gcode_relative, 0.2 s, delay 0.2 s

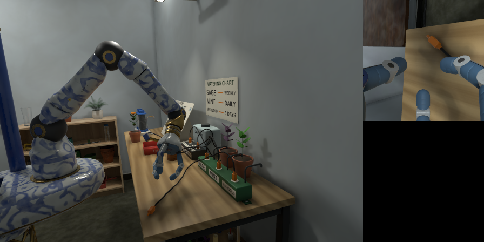R 347 -289 97, -58 -45 -68, 55 40 -73, 45, tips 0 -31 147, 26 15 147, -27 15 147. Base. Camera 37 -853 384, 57 81 -17, 81 -58 -5

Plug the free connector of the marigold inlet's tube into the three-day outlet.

G91 G1 X-6.2 Y-3.2 Z-9.2 A0.0 B0.6 C0.2 S45.2
